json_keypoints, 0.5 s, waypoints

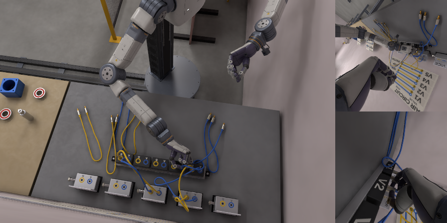R 575 -620 64, 64 -68 -36, 73 68 1, 0, tips 15 37 105, 19 58 108, 6 45 62, -10 43 56, -22 42 51. L 537 -247 333, 54 -84 4, 72 48 50, 0, tips 14 -46 122, 22 -51 126, 4 -49 125, -13 -51 122, -28 -53 109. Base. Camera 658 -797 1184, -26 29 -92, 76 65 -1
{"right": {"points": [499.1, -538.8, 107.2, 568.0, -627.3, 63.6, 582.7, -613.7, 63.7], "thumb": [14.7, 36.6, 104.8], "index": [18.5, 57.8, 107.9], "middle": [6.5, 45.4, 62.4], "ring": [-10.0, 43.4, 55.8], "little": [-22.5, 42.2, 50.9]}, "left": {"points": [473.1, -145.7, 328.5, 544.5, -242.1, 338.2, 530.1, -251.7, 328.1], "thumb": [14.3, -46.3, 122.3], "index": [22.1, -51.0, 125.8], "middle": [3.7, -48.7, 124.5], "ring": [-12.5, -51.0, 121.9], "little": [-27.6, -53.1, 109.2]}, "base": [0.0, 0.0, 0.000]}

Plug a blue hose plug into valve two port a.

{"right": {"points": [500.4, -539.9, 107.3, 568.4, -628.4, 62.3, 583.1, -614.8, 62.1], "thumb": [18.6, 49.7, 97.6], "index": [21.5, 42.0, 98.9], "middle": [6.5, 45.4, 62.5], "ring": [-10.2, 43.7, 55.2], "little": [-22.1, 42.2, 50.9]}, "left": {"points": [474.9, -148.5, 327.6, 546.5, -244.8, 337.0, 531.7, -254.6, 326.6], "thumb": [18.7, -67.9, 111.5], "index": [19.3, -34.7, 118.6], "middle": [4.9, -43.6, 121.8], "ring": [-12.5, -51.9, 121.9], "little": [-27.5, -53.1, 109.2]}, "base": [-0.1, 0.0, 0.000]}
